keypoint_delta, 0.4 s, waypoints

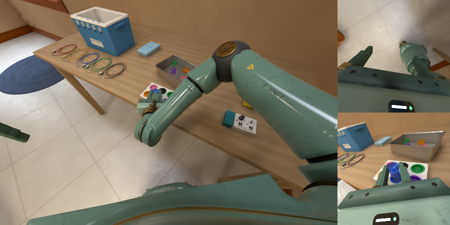R -58 370 347, 2 19 98, 100 1 -2, 29. L -444 283 98, 0 100 -1, 99 0 16, 110. Camera 428, 0 84 55, 100 0 0

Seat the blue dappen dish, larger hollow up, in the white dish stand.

R500513501504500500495500500 L500500499501499502501500503
